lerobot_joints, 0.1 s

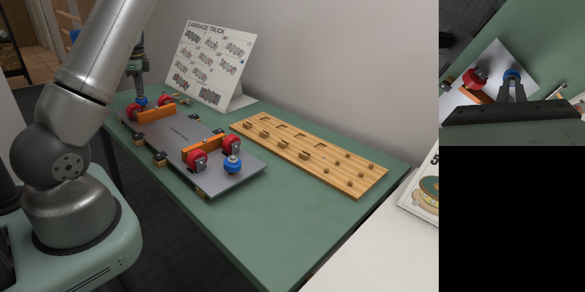R joints -13 41 55 98 -38 61 -65, 372 411 60, 0 0 -100, 57 82 0, 12. Torso joints 476. Base. Camera 27 -465 423, 53 65 -55, 78 -62 1
{"j1.pos": -12.8, "j2.pos": 41.2, "j3.pos": 54.9, "j4.pos": 97.9, "j5.pos": -37.7, "j6.pos": 61.3, "j7.pos": -64.9, "grip.pos": 11, "t1.pos": 475.8, "forward.pos": 0.0, "left.pos": 0.0, "turn_left.pos": 0.0}

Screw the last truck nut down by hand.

{"j1.pos": -16.6, "j2.pos": 38.1, "j3.pos": 48.3, "j4.pos": 98.0, "j5.pos": -32.5, "j6.pos": 58.8, "j7.pos": -41.7, "grip.pos": 5, "t1.pos": 475.7, "forward.pos": 0.0, "left.pos": 0.0, "turn_left.pos": 0.0}
